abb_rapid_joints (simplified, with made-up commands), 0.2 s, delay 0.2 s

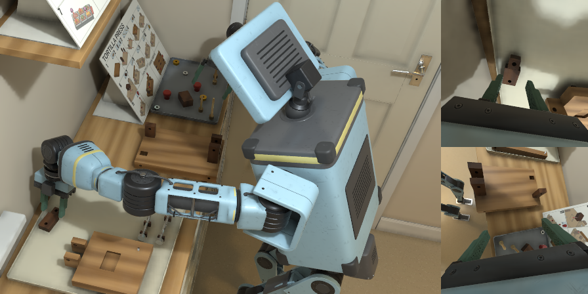R joints 82 61 -39 121 -84 84 -59, 454 -227 189, 21 50 -84, 88 28 39, 110. L joints 115 26 -106 42 -95 87 -69, 665 384 57, -2 31 -95, -100 -7 0, 49. Torso joints 429. Base. Camera -92 1142 1380, 23 -67 -71, -90 -42 10
T_ROB_R: MoveAbsJ [82.4,60.9,-39.4,121.1,-84.5,84.3,-58.5], v10, fine, tool0;
T_ROB_R: g_MoveTo 110.0;
T_ROB_L: MoveAbsJ [115.2,25.6,-106.1,42.0,-94.8,86.6,-68.8], v10, fine, tool0;
T_ROB_L: g_MoveTo 49.1;
Set_torso [428.8];
Set_base [0.0,0.0,0.0];

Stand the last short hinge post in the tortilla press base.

T_ROB_L: MoveAbsJ [112.9,26.3,-106.4,43.2,-95.5,84.1,-67.5], v80, fine, tool0;
Set_base [-0.1,-0.1,0.0];
